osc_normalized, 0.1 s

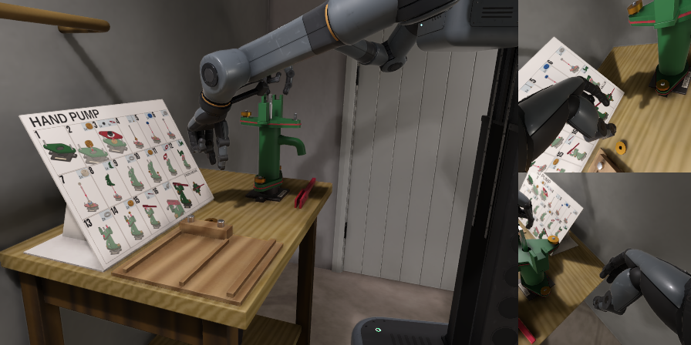R 507 -192 265, -2 16 -99, 99 13 0, 38, tips 17 19 123, 26 74 125, 6 74 125, -13 40 66. L 606 197 126, -9 -4 -100, -70 72 4, 22, tips 17 -20 123, 26 -73 125, 6 -44 74, -13 -40 66. Base. Camera 397 1016 326, 13 -96 -26, -99 -14 1

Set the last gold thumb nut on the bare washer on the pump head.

[0.000, 0.000, 0.000, 0.000, 0.000, 0.000, 0.20, 0.000, 0.000, 0.000, 0.000, 0.000, 0.000, 0.000, 0.000, 0.000, 0.000, 0.000, 0.000, 0.003, 0.085, -0.120, 0.007, -0.003, 0.094, 0.54, 0.000, 0.000, 0.000, 0.000, 0.000, 0.000, 0.000, 0.000, 0.000, 0.000, 0.000, 0.000, 0.000, 0.000, 0.000]
